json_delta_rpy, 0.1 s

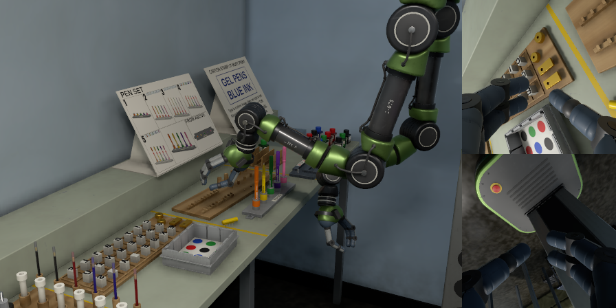R 250 43 735, -50 -6 -87, -44 -84 32, 17, tips 0 -18 145, 12 16 147, -12 16 147. L 603 316 989, 65 36 -67, -43 -55 -71, 21, tips 0 19 145, 12 -18 146, -12 -19 147. Base. Camera -111 1621 1545, 42 -86 -30, -90 -44 0

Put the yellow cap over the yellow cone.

{"left": {"position": {"x": -7.5, "y": -1.3, "z": -3.3}, "rotation": {"roll": -5.1, "pitch": 1.2, "yaw": 11.2}, "grip": 0.17}}
